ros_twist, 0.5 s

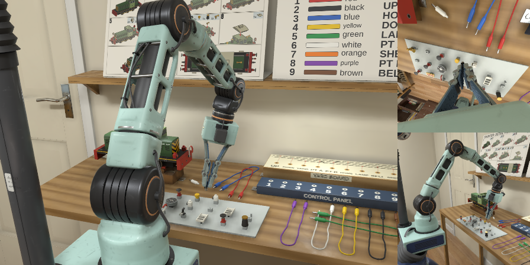R 470 18 877, -22 20 -96, 38 -88 -27, 3. Base. Camera -542 -390 1376, 88 37 -31, 37 -93 -5

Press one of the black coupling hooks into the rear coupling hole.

twist: {linear: {x: 0.069, y: 0.032, z: -0.003}, angular: {x: 0.42, y: -0.42, z: 0.42}}
gripper: {position: 0.000}
cmd_vel: {linear: {x: 0.000, y: 0.000}, angular: {z: 0.000}}
